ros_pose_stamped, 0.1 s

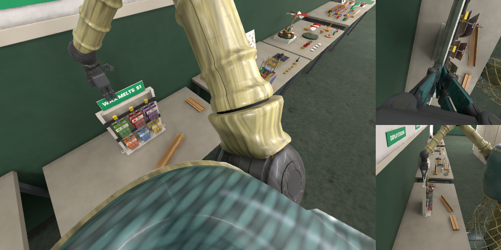R 780 -132 441, 1 -2 -100, -100 3 -1, 2. Base. Head -43 54. Camera 104 -51 937, 43 -41 -81, -68 -73 0
pose: {position: {x: 0.7803, y: -0.1322, z: 0.4407}, orientation: {x: 0.698, y: -0.716, z: 0.010, w: 0.002}}
gripper: {position: 0.0024}
base: {forward: 0.0000, left: 0.0000, turn_left: 0.000}
head: {pan: -0.752, tilt: 0.936}

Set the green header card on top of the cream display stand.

pose: {position: {x: 0.7799, y: -0.1333, z: 0.4365}, orientation: {x: 0.698, y: -0.716, z: 0.001, w: -0.002}}
gripper: {position: 0.0000}
